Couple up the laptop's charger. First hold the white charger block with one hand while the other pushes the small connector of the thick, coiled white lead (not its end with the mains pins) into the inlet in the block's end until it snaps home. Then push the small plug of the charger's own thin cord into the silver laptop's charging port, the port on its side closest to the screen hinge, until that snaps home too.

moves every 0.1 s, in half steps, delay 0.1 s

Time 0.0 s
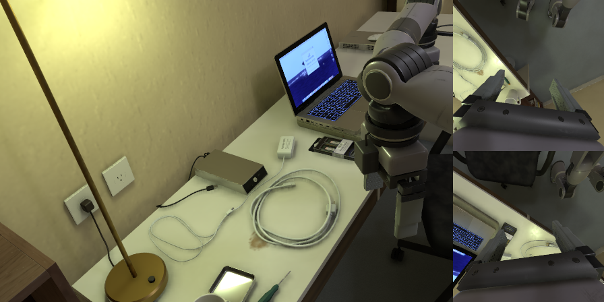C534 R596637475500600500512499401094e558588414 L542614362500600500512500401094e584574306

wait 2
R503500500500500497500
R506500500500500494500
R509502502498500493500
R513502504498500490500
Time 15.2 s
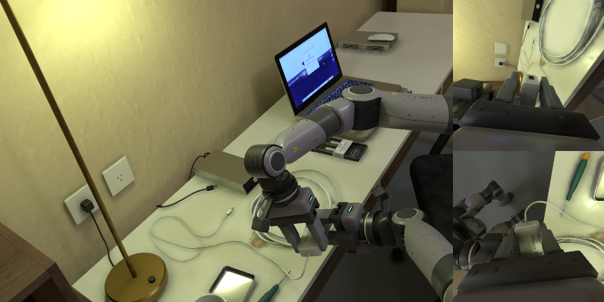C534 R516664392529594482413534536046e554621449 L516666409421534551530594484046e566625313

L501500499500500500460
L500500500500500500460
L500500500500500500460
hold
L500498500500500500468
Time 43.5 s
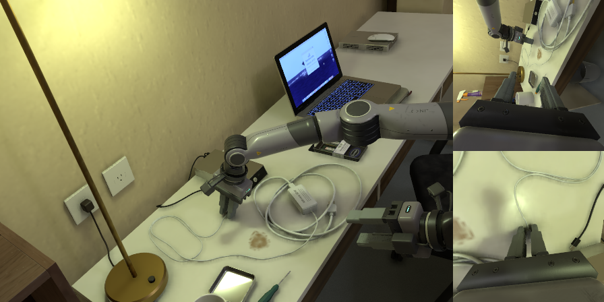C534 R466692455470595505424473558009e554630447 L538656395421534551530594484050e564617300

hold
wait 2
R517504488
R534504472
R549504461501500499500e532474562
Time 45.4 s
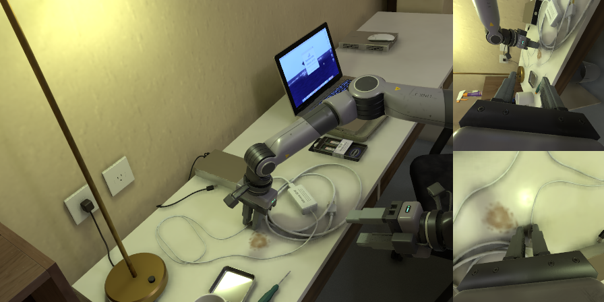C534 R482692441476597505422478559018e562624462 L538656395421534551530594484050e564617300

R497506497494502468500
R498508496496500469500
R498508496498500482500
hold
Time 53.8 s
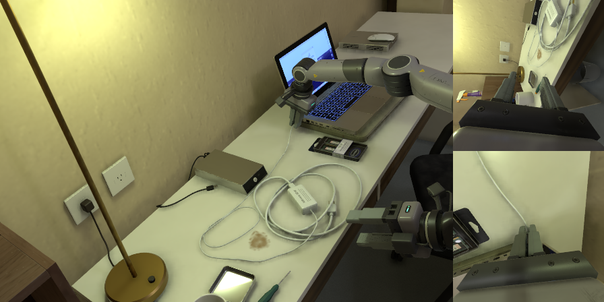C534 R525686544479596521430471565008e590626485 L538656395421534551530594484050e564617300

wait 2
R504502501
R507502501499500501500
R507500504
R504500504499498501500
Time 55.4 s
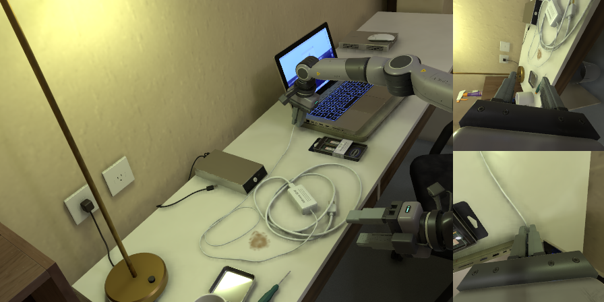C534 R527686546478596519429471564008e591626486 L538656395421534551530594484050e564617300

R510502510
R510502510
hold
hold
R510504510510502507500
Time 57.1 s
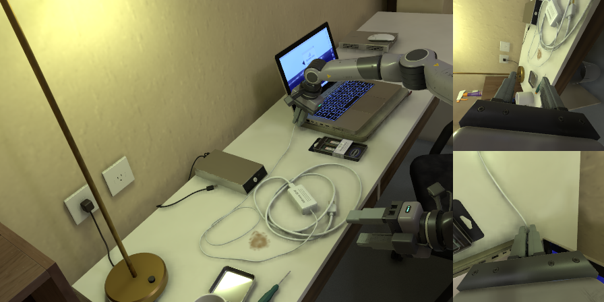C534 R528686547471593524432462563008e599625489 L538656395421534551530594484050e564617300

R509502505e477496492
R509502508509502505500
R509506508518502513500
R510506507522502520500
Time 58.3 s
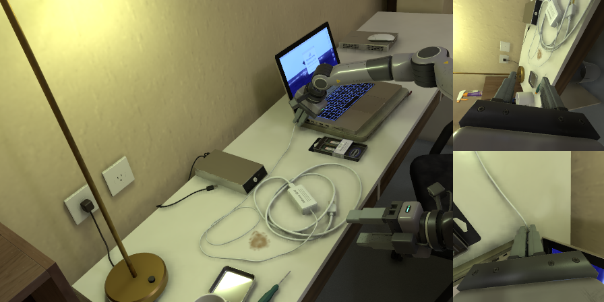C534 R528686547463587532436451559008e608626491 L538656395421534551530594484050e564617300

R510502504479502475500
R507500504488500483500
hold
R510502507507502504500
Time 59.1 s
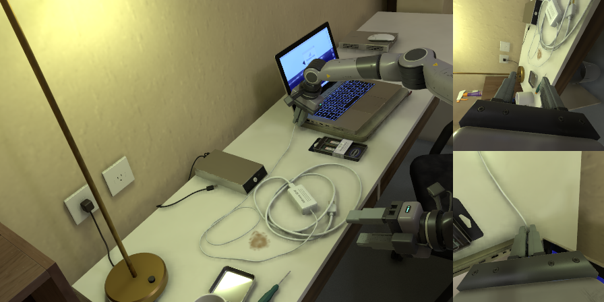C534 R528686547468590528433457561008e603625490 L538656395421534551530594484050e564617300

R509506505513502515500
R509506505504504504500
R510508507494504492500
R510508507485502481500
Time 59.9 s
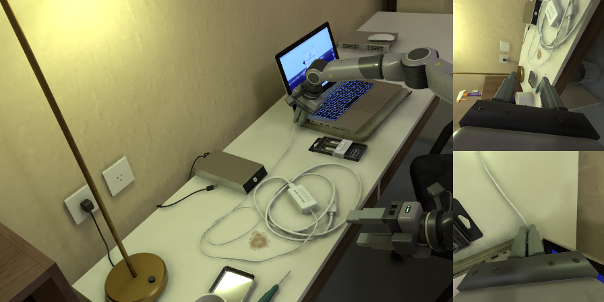C534 R528686547470592525432461562008e601625489 L538656395421534551530594484050e564617300

hold
hold
hold
R509502508510504507500
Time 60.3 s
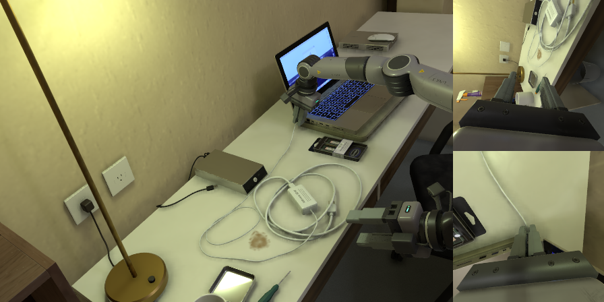C534 R528686548477596519429471564008e590625485 L538656395421534551530594484050e564617300

R509504508519504515500
R509506508524504522500
R509506508524504522500
R509506508522504520500
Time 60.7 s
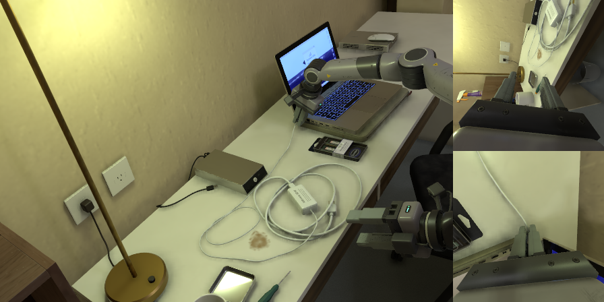C534 R528686548468590529434456561008e604625490 L538656395421534551530594484050e564617300

R509506508513504512500
hold
R510506507493502490500
R510506507485502481500
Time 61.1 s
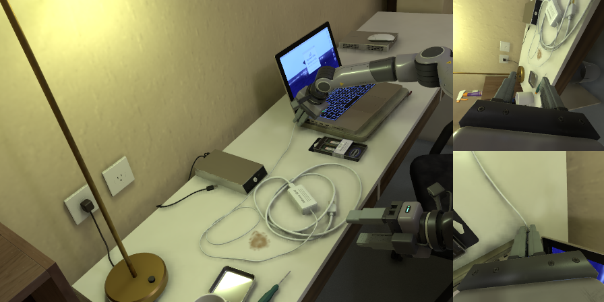C534 R528686548458583538440444557008e612627492 L538656395421534551530594484050e564617300

R510506507481502477500
R510504507481502477500
R510502507481502477500
R507500504485500481500
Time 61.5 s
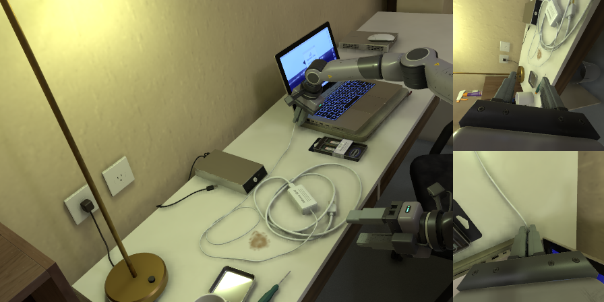C534 R528686548470592526434460563008e601625489 L538656395421534551530594484050e564617300

hold
R509500508503502500500
R509504508513502509500
R510506507520502516500
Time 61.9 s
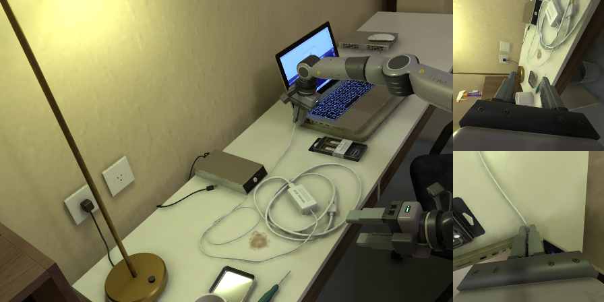C534 R528686548477595520431469565008e592625486 L538656395421534551530594484050e564617300

R510506507521502519500
R509506508521502519500
R510506507519502518500
R510506507512502511500
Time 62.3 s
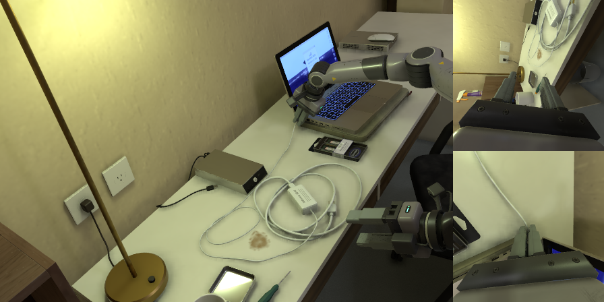C534 R528686548463587534437450559008e608626491 L538656395421534551530594484050e564617300

hold
R510506507493502490500
R510506507482502481500
R510506507479502475500
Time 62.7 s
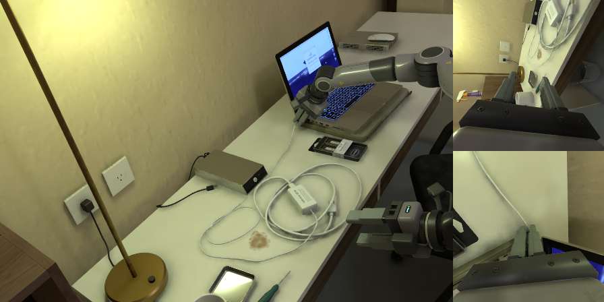C534 R528686548460584536439446558008e611626492 L538656395421534551530594484050e564617300

R510504504481502477500
R512502505481502477500
R507500504487502482500
R507500504495502490500
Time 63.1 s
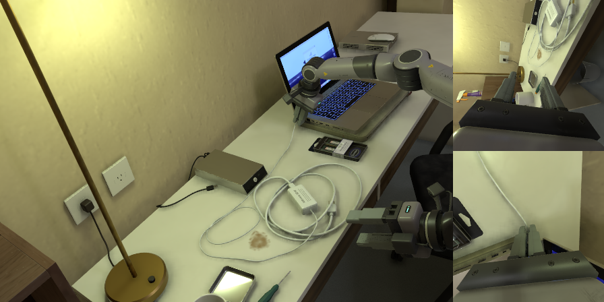C534 R528686548474594522432466565008e595625487 L538656395421534551530594484050e564617300

R510502507504502501500
R510504507513502509500
R510506507519502515500
R510506507521502519500
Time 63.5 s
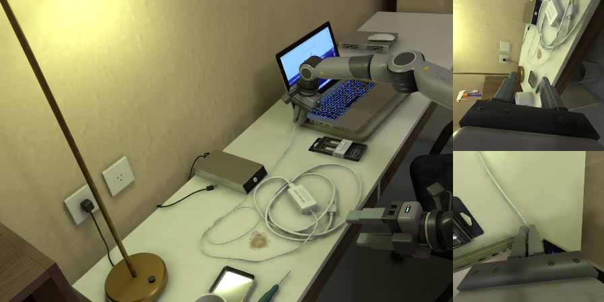C534 R528686548474593524432464564008e596624488 L538656395421534551530594484050e564617300

R510506507521502519500
R510506507519502518500
R509506505512502511500
R510506507501502501500
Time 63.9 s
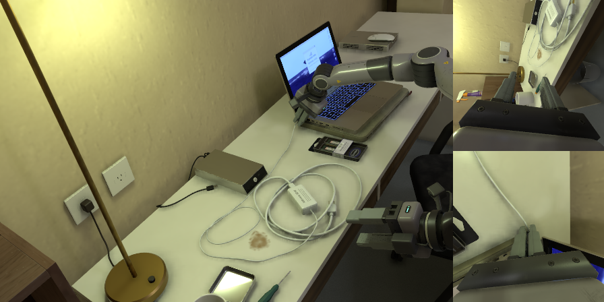C534 R528686548460584537439445557008e611626492 L538656395421534551530594484050e564617300

R510506507491502489500
R510506507485502481500
R509506505481502477500
R510504504481502477500
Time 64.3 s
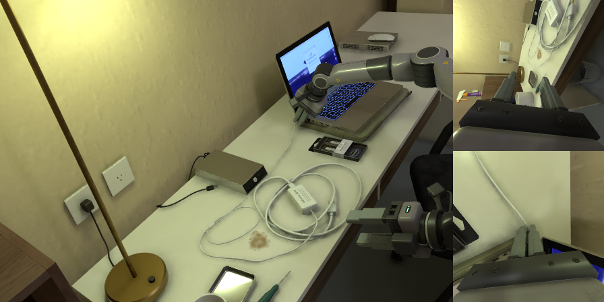C534 R528686548463587533437450559008e608626491 L538656395421534551530594484050e564617300

R512502505481502477500
R507500504485502481500
R507500504
hold
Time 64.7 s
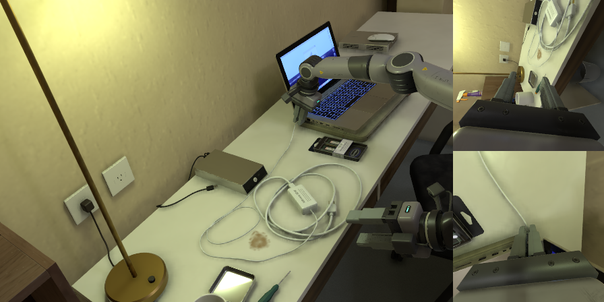C534 R529686549477595520431469565008e591625486 L538656395421534551530594484050e564617300

hold
R509502508509502505500
R509504508516504512500
R509504508519504518500
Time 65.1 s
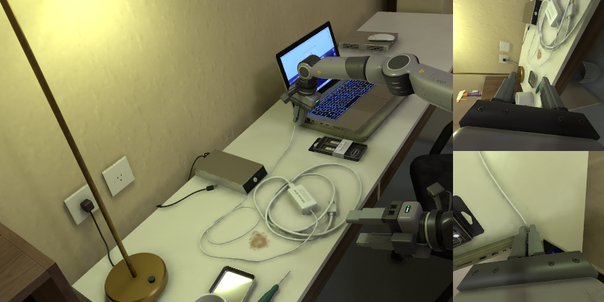C534 R529686549476595522431468565008e593625486 L538656395421534551531594484050e564617300

R509506508519504518500
R509506508519502518500
R509506508518502516500
R510506507510502510500
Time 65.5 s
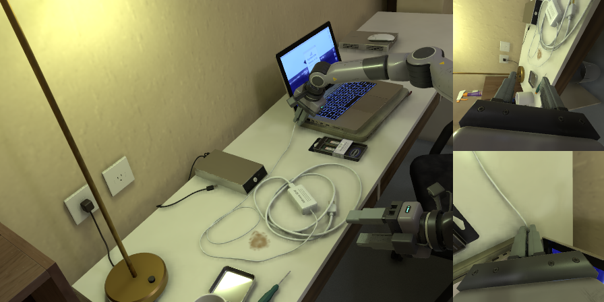C534 R528686549463586534438449560008e608626491 L538656395421534551530594484050e564617300

hold
R510506507501502499500
hold
hold
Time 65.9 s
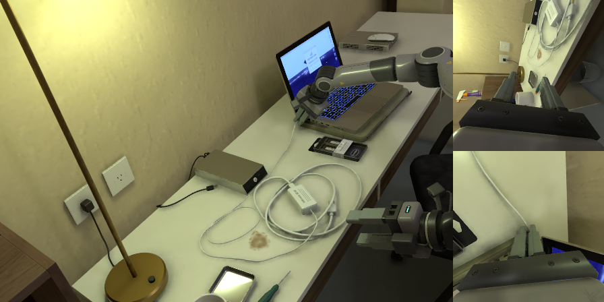C534 R528686549458582538441443557008e613627492 L538656395421534551530594484050e564617300

R510506507488502486500
R510506507478502474500
R509504505476502473500
R509502505481502477500
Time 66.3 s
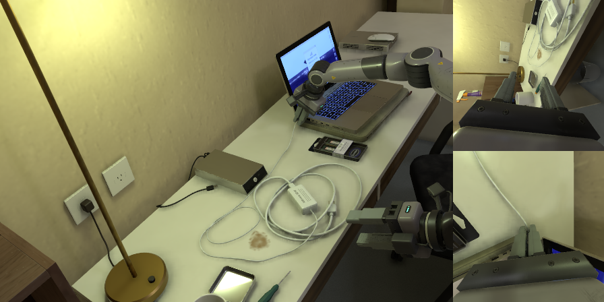C534 R529686549468590529435456562008e606625491 L538656395421534551530594484050e564617300

R507500504484502479500
R504500501491502486500
R503500500
hold
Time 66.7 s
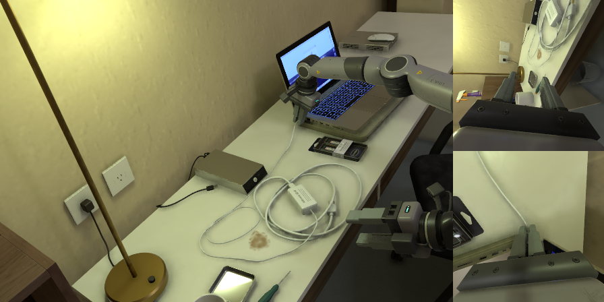C534 R529687549478595520432470567008e589625485 L538656395421534551530594484050e564617300

hold
R503500500500500500511
hold
hold
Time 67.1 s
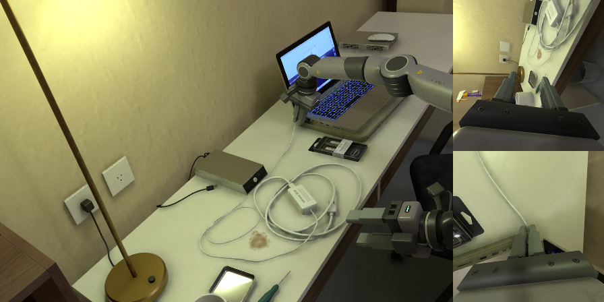C534 R529687549478595520431470566008e589625485 L538656395421534551530594484050e564617300

hold
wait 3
R500498500
R501494499
hold
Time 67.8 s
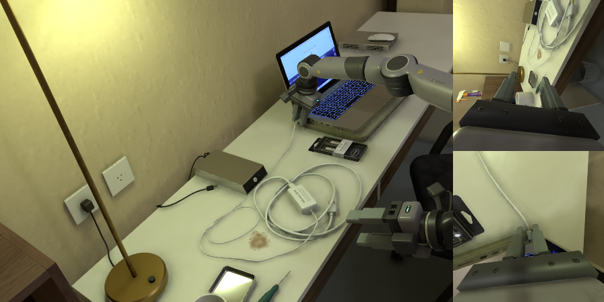C534 R529686549478595520432470567019e590625485 L538656395421534551530594484050e564617300

hold
hold
R499500501500500500481
hold
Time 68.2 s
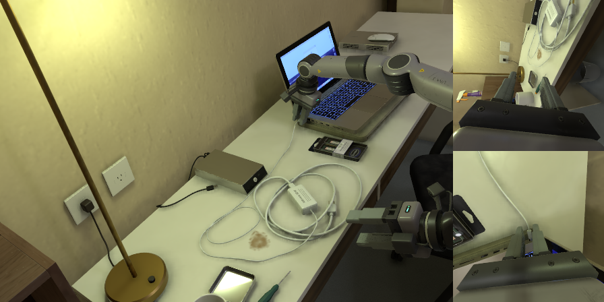C534 R529686549478595520432470567019e591625485 L538656395421534551530594484050e564617300

R499500501
hold
hold
hold
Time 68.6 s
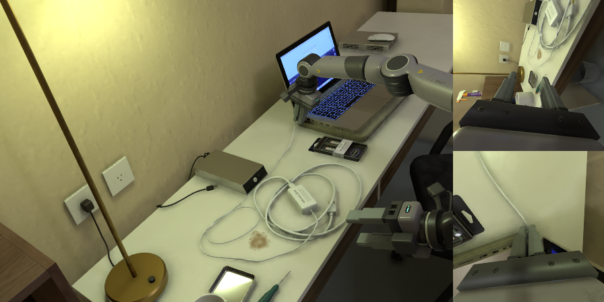C534 R529686549478595520431470567008e590625485 L538656395421534551530594484050e564617300

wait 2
R503502503507500507500
R504504504515500514500
R507506504519500518500
R507508507519502518500
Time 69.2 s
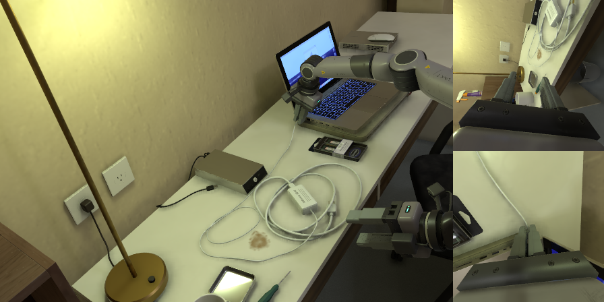C534 R529685549473593525433463564008e598624488 L538656395421534551530594484050e564617300

R507508507518502519500
R509508505516502518500
R510508507
R510508507500502497500
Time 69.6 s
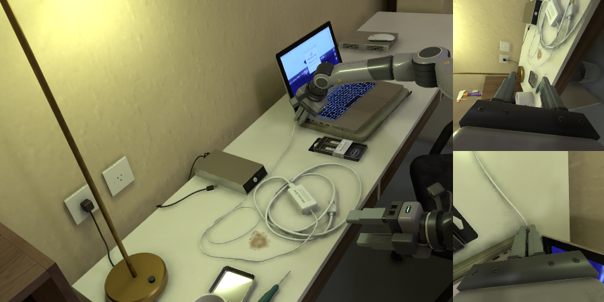C534 R529685549460584537440445558008e612627492 L538656395421534551530594484050e564617300

R509508508490502488500
R509506508482502478500
R510504507479502475500
R509502508479502475500
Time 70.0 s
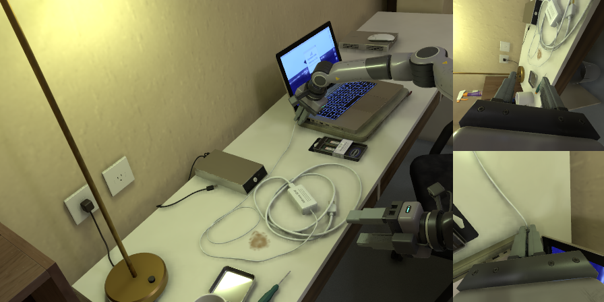C534 R529685549465588532437453561008e607625491 L538656395421534551530594484050e564617300

R507500507484500479500
R507502504492500488500
R510502507501502499500
R512506508512502508500
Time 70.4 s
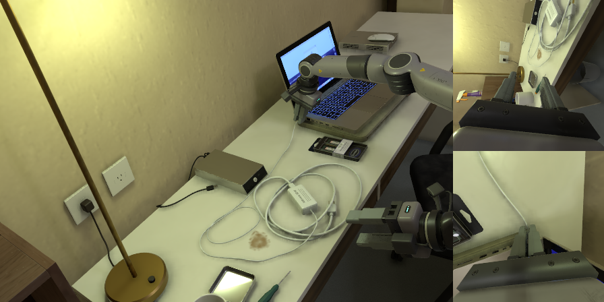C534 R529686549477595521432469566008e591625486 L538656395421534551530594484050e564617300

R510508507519502515500
R510508507521502519500
R510508507521502519500
R510508507518502516500
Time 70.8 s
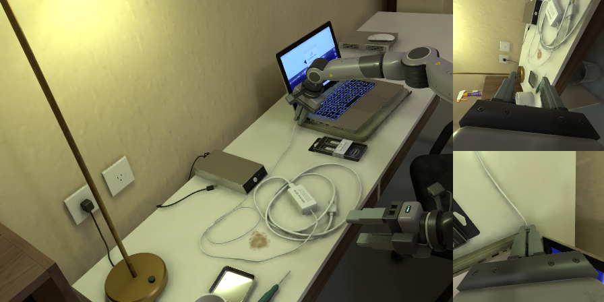C534 R529685549466589531436454562008e605625491 L538656395421534551530594484050e564617300

R510508507509502508500
R510508507500502497500
R510508507488502486500
R510506507481502480500
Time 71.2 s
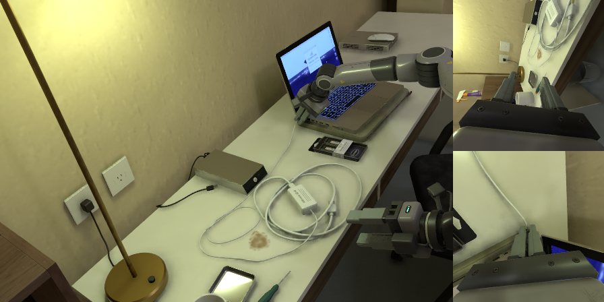C534 R529685549459583538440445558008e612627492 L538656395421534551530594484050e564617300

R510506507479502475500
R512504508481502474500
R509502505484502479500
R507502504491502489500
